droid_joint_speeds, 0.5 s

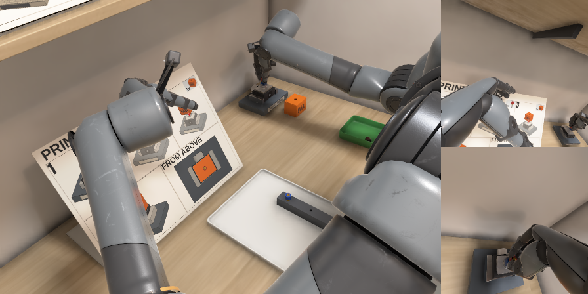R joints 25 16 -1 77 -6 -73 41, 664 -374 95, 0 1 -100, 82 -58 0, 5, tips 15 36 123, 24 56 124, 6 58 125, -13 41 58. L joints 13 51 -9 114 -112 44 -126, 558 106 308, 16 -81 -56, -99 -16 -5, 96, tips 17 13 122, 29 -106 123, 6 -107 125, -18 -107 121. Torso joints 721. Base. Camera 56 504 684, 53 -57 -63, -77 -63 -7

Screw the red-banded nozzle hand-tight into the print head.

[0.38, -0.11, -0.07, -0.58, -0.43, -0.52, 1.26, 1.00, 0.001, -0.006, 0.005, 0.002, 0.006, 0.004, 0.000, 0.003, 0.002, 0.000, 0.002, -0.002, 0.00, 0.00, 0.00, 0.01, 0.00, 0.00, 0.00, 0.00, 0.000, 0.000, 0.000, 0.000, 0.000, 0.000, 0.000, 0.000, 0.000, 0.000, 0.000, 0.000, 0.000, 0.000, 0.000, 0.000]
